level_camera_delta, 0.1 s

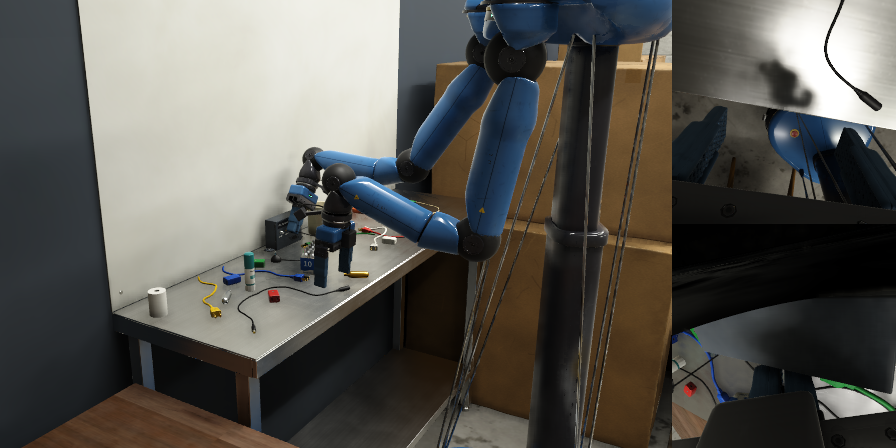R -128 549 1811, -28 85 -45, 44 53 72, 7. L -8 525 1372, -6 100 4, 52 0 85, 94. Base. Camera 606, 0 28 96, 100 0 0

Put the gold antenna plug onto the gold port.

R500504498523508505515 L500500500 B500500500
